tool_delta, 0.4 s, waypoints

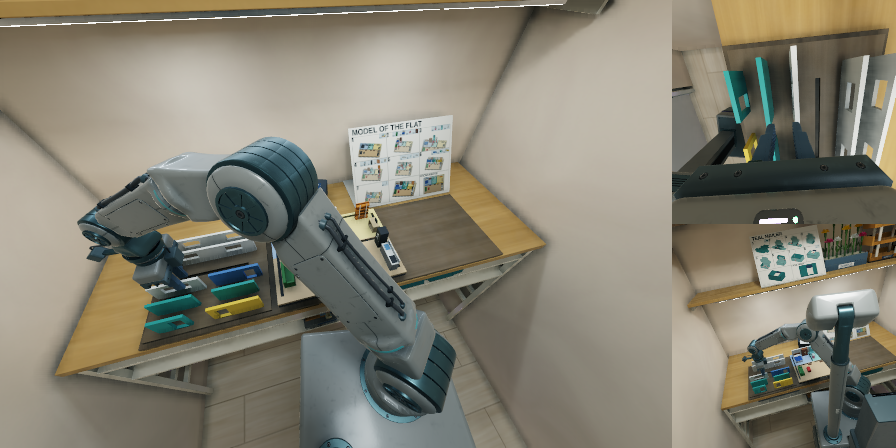R -397 527 263, 0 100 0, -26 0 97, 24. Base. Camera 644, 0 76 65, 100 0 0

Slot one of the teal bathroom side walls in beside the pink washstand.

R545474520499501500500
